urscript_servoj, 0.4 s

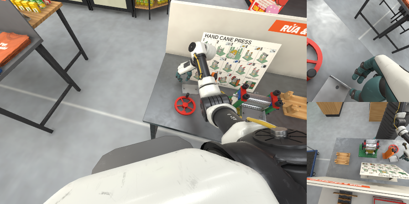R joints 33 20 65 43 -92 -77, 517 -340 78, -3 -18 -98, 33 93 -18, 18, tips 15 30 125, 24 64 126, 6 63 125, -10 41 66, -21 39 60. Torso joints 448. Base. Camera 57 -21 733, 47 -12 -88, -25 -97 0
servoj([0.5836, 0.3509, 1.1284, 0.7466, -1.6076, -1.3488])
rq_move(208)
set_thumb([0.015, 0.030, 0.125])
set_index([0.024, 0.064, 0.126])
set_middle([0.006, 0.063, 0.125])
set_ring([-0.010, 0.041, 0.066])
set_little([-0.021, 0.039, 0.060])
set_torso([0.448])
set_base([0.000, 0.000, 0.0000])

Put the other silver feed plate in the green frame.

servoj([0.5879, 0.3408, 1.0933, 0.7310, -1.5814, -1.3700])
rq_move(209)
set_thumb([0.015, 0.031, 0.125])
set_ring([-0.010, 0.041, 0.065])
